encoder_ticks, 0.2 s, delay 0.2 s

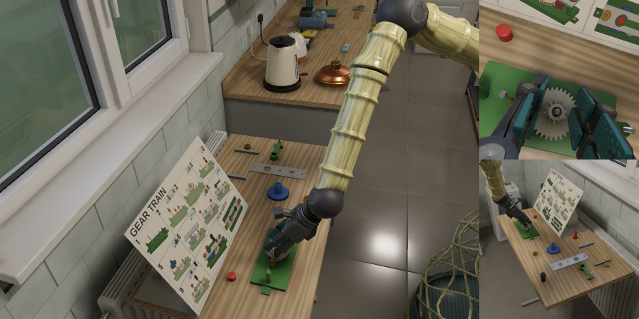R joints 122 -12 33 91 -88 -42 -64, 833 122 58, 53 -17 -83, -31 -95 0, 36. Torso joints 617. Camera 874 882 924, 5 -80 -60, -100 -1 -6
3436,1916,2419,3080,1043,1565,1319,36,617

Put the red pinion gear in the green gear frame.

3448,1921,2423,3086,1050,1565,1308,34,617
